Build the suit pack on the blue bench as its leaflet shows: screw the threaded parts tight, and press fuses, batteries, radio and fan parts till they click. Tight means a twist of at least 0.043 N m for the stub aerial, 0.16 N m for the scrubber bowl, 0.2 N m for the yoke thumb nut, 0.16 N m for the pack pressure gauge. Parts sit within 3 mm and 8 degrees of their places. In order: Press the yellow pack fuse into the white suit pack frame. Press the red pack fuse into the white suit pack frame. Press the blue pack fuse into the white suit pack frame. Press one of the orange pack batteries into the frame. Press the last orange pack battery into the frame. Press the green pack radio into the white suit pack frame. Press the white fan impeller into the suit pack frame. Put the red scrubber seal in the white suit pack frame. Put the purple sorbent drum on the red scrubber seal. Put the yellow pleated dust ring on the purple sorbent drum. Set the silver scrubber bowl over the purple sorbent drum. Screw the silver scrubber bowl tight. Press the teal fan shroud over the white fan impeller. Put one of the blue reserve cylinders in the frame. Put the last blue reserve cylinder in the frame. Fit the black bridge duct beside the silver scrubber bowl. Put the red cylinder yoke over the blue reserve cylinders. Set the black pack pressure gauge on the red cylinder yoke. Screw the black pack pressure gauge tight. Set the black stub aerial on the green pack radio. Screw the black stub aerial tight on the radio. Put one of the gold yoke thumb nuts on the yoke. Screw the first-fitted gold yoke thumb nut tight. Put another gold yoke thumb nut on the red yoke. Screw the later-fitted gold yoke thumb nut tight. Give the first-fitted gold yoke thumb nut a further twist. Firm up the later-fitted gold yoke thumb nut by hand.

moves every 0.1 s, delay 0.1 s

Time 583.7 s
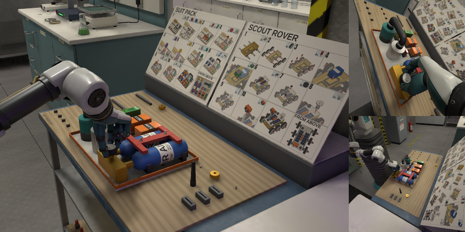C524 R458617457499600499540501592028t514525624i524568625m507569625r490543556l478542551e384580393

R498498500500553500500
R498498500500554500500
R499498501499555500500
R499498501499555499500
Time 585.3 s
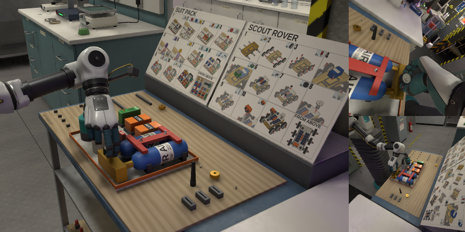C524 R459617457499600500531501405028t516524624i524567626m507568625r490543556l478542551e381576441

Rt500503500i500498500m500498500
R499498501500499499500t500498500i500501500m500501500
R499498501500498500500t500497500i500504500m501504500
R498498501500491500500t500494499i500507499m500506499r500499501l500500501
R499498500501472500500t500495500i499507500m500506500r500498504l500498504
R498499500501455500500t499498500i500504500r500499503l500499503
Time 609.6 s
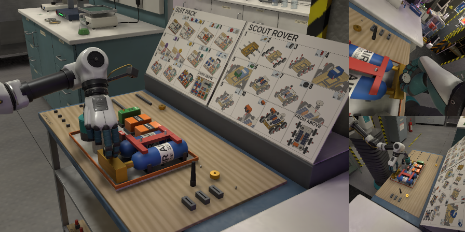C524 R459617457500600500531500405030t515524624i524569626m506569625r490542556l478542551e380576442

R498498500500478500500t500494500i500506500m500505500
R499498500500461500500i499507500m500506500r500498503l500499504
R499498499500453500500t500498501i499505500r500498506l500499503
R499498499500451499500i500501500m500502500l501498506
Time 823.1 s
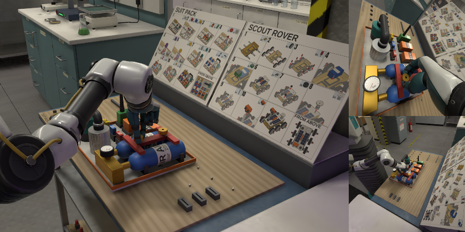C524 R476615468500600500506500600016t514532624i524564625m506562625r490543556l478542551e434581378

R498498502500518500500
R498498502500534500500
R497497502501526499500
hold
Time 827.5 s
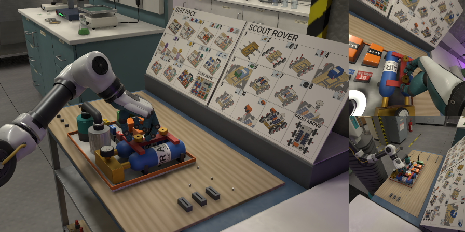C524 R476614468499600500598501520033t515522624i524570626m506569625r490541560l478540555e407593403

R499494499r500500502l501499504
R499489500t500501500m500501500r500500502l500501503
R498482500r500500502l500500502
R498483500r500500502
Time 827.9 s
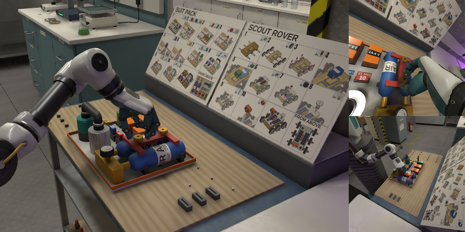C524 R476611468499600500598501520031t515523624i524570626m506570626r490541563l478539559e407592403

R499490500r500500502
Rr500500502
hold
hold
hold
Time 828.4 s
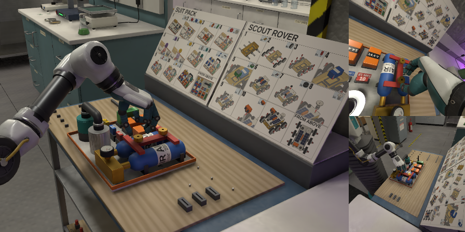C524 R476608468499600500598501520031t515524624i524570626m506570626r490541565l479539560e408592404

hold
R499499501
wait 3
R509491506500488499500t500499500i500501500m500501500
R519484512500476499500
R525487516501471500500
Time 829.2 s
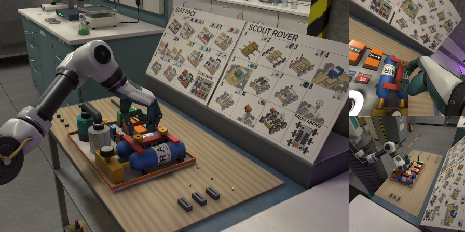C524 R480605471500600500593500536033t515523624i524570626m506571626r490541565l479539560e414590403

R527496517501470500500
R526503516500470500500
R521507513500474500500
R511506508501484500500
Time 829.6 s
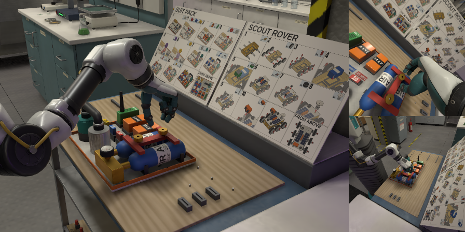C524 R490606477499600499573501568033t515523624i524571626m506571626r490541565l479539560e425585401

R503503503
R499501500
hold
hold
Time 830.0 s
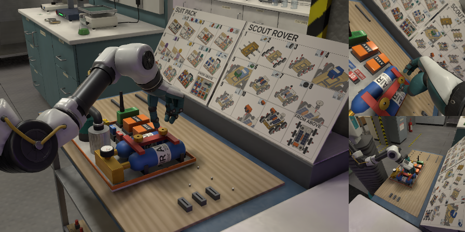C524 R492608479499600500567500574033t515523624i524571626m506571626r490541565l479539560e429583400

hold
R498505500
R497511500
R497514500
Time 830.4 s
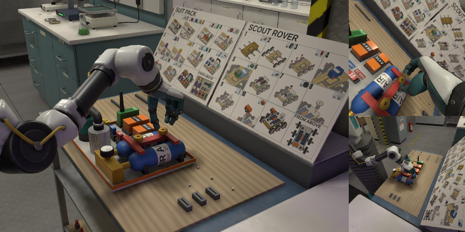C524 R492610478499600500567500574033t515523624i524571626m506571626r490541565l479539560e429584400

R498511500
R499507500
hold
hold
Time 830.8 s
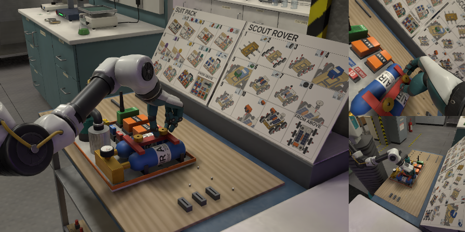C524 R492615479500600500567500574033t515523624i524571626m506571626r490541565l479539560e427585400

hold
Rt500505500i500494500m500494500
R498498500500501499500
Rt500505500i500493500m500494500
R498498499500502500500t500505500i500493500m500494500
R499498499t500502500i500493500m500494500
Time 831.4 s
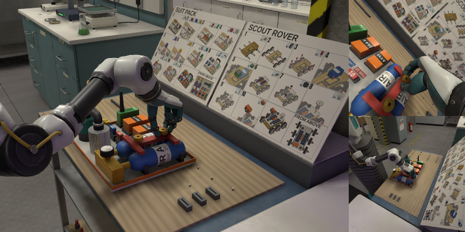C524 R491615479500600500568500574023t515527624i524565626m506565626r490541565l479539560e426585400

R499498500500505500500t500499500m500499500
R499499500500522500500t501512497i499493498m500494497r500500499l500501499
R499499499500538500500t503525491i498489495m499489494r500500497l501500497
R498498500499529500500t504534486i497485493m499485492l501500497
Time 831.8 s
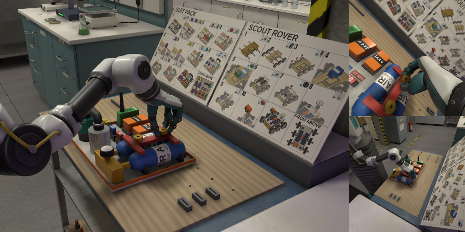C524 R492614479500600501578500563019t515528625i524560626m506563626r490541565l478539559e424586402

R499497499499512499500t506531487m499484492r500500497l501501497
R500497499t509531488m499482492r500500497l501501497
Rt509531487i496486494
R500497499500501500500r500500497l500500498
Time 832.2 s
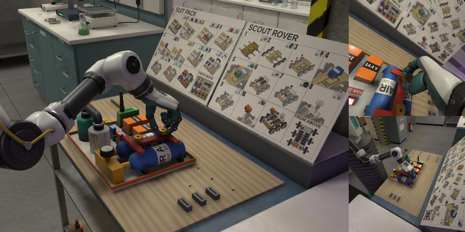C524 R491615479500600500591500541015t511531624i525558625m506563625r490541561l479540556e420586408

R500497499500508500500
R500497499500515500500t510531487r500501497l500500498
R500497499500512499500
hold
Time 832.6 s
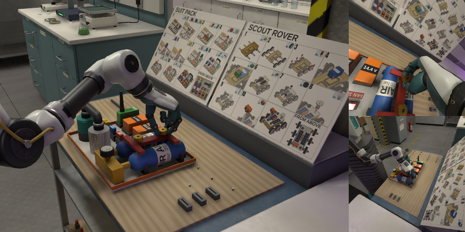C524 R491615479500600501596500528014t510531624i524558625m505563625r490541558l479540553e418586411

Rt513531487r499501499l500501499
R500497498
R500497498500502500500
R500497498500509500500t513532487i497485494r500501499l500501499
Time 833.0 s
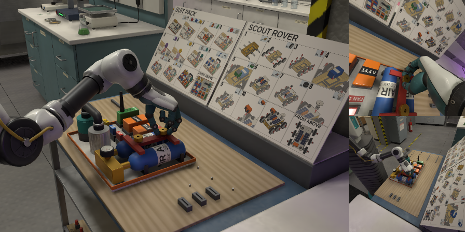C524 R491615479500600501596500527014t510531624i524558625m505562625r490542557l478541552e418586411

R500497498499516500500
R500497498499513500500
Rt514531487
hold
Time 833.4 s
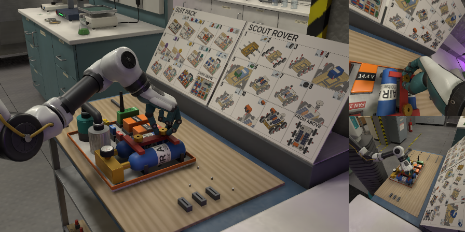C524 R491615479500600500599500512014t510531624i525558625m505562625r490543556l478542551e417585415

hold
Rt508517495i497492497m501491496
Rt499500500i500499500m500500501
Rt500498500i500502500m500502500
Rt501496500i500504500m499504500
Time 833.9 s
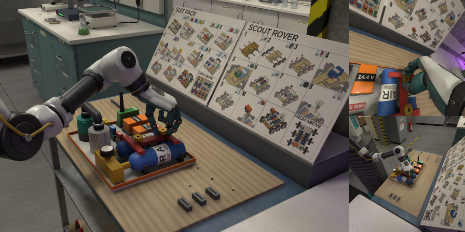C524 R492615479500600500599500511017t509529624i525559625m505564626r490543556l478542551e417585415

Rt503493500i501511500m500508499r500499502l500499501
Rt504494500i500511500m501506500r500497503l501497503
Rt504497500i498508500m501503500r500498506l501498505
Ri498502500m501500500r500499504l501499503
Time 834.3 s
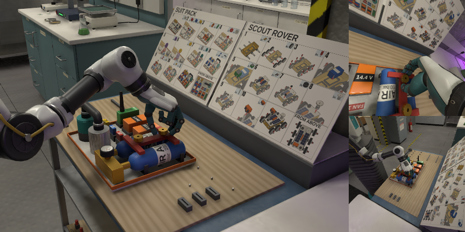C524 R492614478500600500599500511032t513523624i526570625m506571625r490541558l478539553e417585415

R498497501t501501500l500500502
R498494500r500500502l500500502
R498488500t501501500i500499500
R499481499r500500502
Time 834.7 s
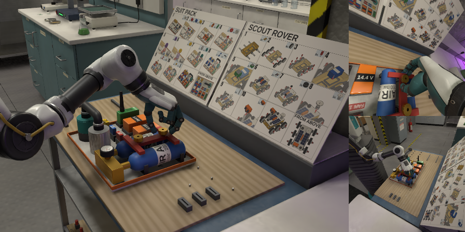C524 R492613479500600500599500511032t514523624i524570625m506570625r490540562l478539557e417585415

R499482499r500500502l501500502
Rr500500502
Rr500500502
R499498500l500500501
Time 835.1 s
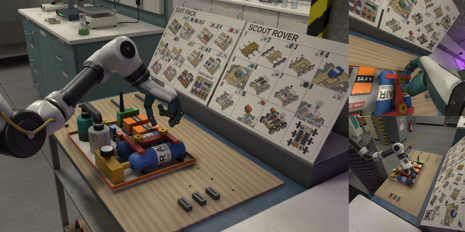C524 R492608478500600500599500511031t515524624i524570625m506570625r490540565l479539559e418584416

Rr500500501
R499497500500493500500t500499500i500501500
R498496500500480500500
R499496499500470500500
R499496498501467500500
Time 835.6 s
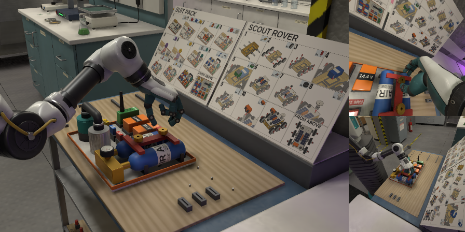C524 R492608479500600500597500524032t515523624i524570625m506570625r490540566l479539559e419585414

R499496498501467500500
R499497499501467500500
R499498500500474500500
R498500500500487500500
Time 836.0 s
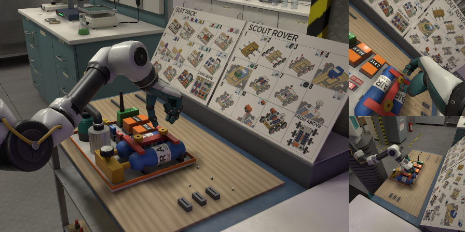C524 R492607478500600500575500566033t515523624i524571625m506570625r490540566l479539559e427584402

R498501500
R498501500
hold
hold
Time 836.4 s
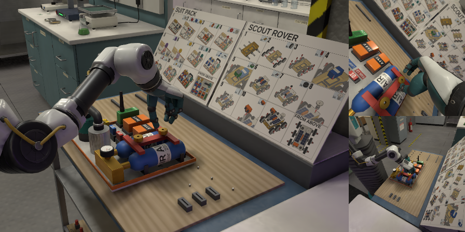C524 R492608478500600500567500575033t515523624i524571625m506570625r490540566l479539559e429584400

hold
hold
R499504500
R499510500
R499513500
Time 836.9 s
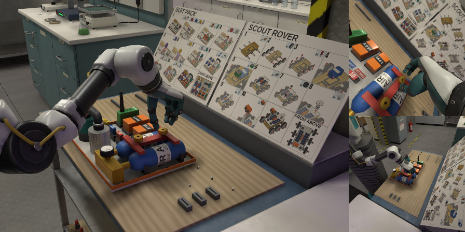C524 R492610478500600500567500574033t515523624i524571625m506570625r490540566l479539559e428584400

R499511500
R499507500
hold
hold
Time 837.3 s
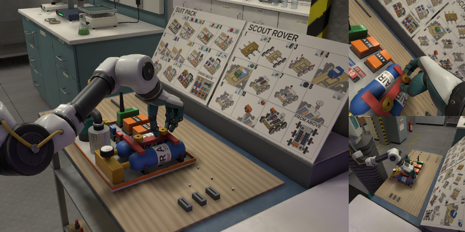C524 R492614478500600500567500574033t515523624i524571625m506570625r490540566l479539559e427585400

R498498499
hold
Rt500504500i500495500m500495500
hold
R499498500500501500500i500495500m500495500
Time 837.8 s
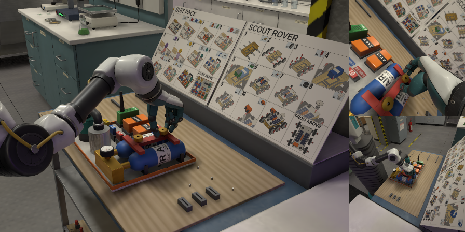C524 R492614478500600500567500574028t515525624i524568625m506568625r490540566l479539559e427585400

Rt500503500i500495500m500495500
R498498500500502499500t500503500i500495500m500495500
Rt500503500i500495500m500495500
R499498500500505500500t500499500i500499500m500499500
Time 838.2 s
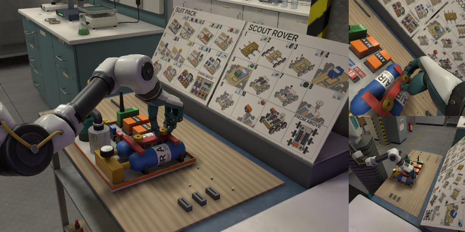C524 R492614478500600500568500573021t515527624i524563626m506563626r490540566l479539559e427585400

R499499500500522501500t501511497i499494498m500494497r500500499l500500499
R498499500500537500500t503524492i498489495m499489494r500500497l501500497
R498498500500529499500t504532487i497485494m499485492
R498497500500512499500t506530488r500500497l501501497
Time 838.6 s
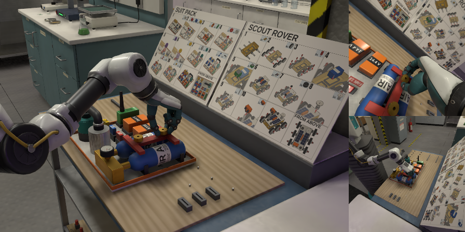C524 R492615478500600500589500546017t512529623i524560625m506562625r490540564l479539558e420586407

R499497499t508530488m500483492r500500497l501500497
Ri497486495l500500498
Rr500500497l500500498
Rt509530488l500500498
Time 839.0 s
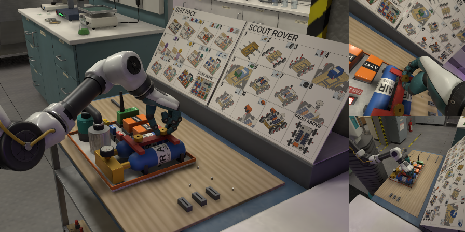C524 R492614478500600500591500541016t512530623i524560625m507562625r490540561l479539555e420586407

R499498500500505500500r500501497l500501498
R499498500500513500500
R498497500500515500500
Rt511530488m497482492r500501498l500501499
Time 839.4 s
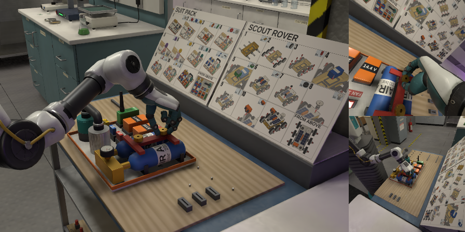C524 R492614479500600500595500531016t511530623i524559625m508563625r490541558l479540552e419586411

R499498499
hold
Rt513530488r499502499l500501499
R499497499500506500500
